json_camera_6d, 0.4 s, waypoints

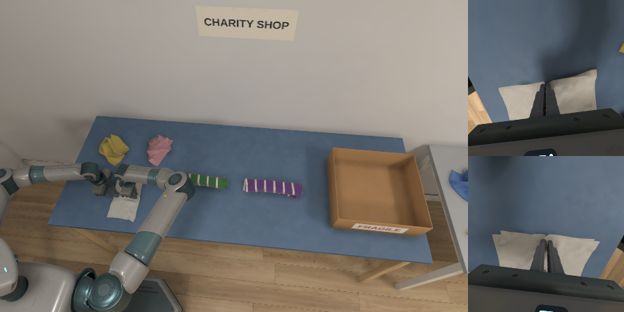R -528 210 1542, -10 52 85, -8 84 -53, 7. L -629 205 1548, 14 53 84, 8 -85 52, 3. Base. Camera 2245, -2 -53 -85
{"right": {"position": [-0.528, 0.210, 1.542], "rotation": [0.991, 0.125, 0.045, -0.082, 0.845, -0.529], "gripper": 0.007}, "left": {"position": [-0.629, 0.205, 1.548], "rotation": [-0.987, 0.000, 0.160, 0.085, -0.847, 0.524], "gripper": 0.003}, "base": [0.000, 0.000, 0.000]}

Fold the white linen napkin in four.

{"right": {"position": [-0.528, 0.208, 1.539], "rotation": [0.991, 0.125, 0.044, -0.083, 0.844, -0.530], "gripper": 0.004}, "left": {"position": [-0.630, 0.203, 1.545], "rotation": [-0.987, 0.002, 0.158, 0.082, -0.846, 0.526], "gripper": 0.005}, "base": [0.000, 0.000, 0.000]}
